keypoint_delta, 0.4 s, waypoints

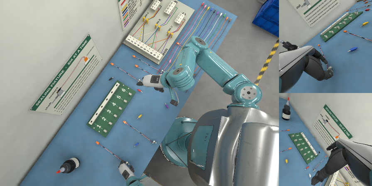R 48 797 191, 0 100 0, -96 0 28, 72, tips 15 -12 123, 15 106 124, 6 43 74. L -72 1094 -206, 6 99 11, 83 1 -56, 18, tips 15 -24 124, 15 -70 125, 6 -44 74. Base. Camera 1139, 0 98 20, 100 0 0

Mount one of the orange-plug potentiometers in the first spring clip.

R500500500496500501505500498t500500500i500500500m500500501 L497531501503500496496500502t500500500i500500500m500500500 B500500500
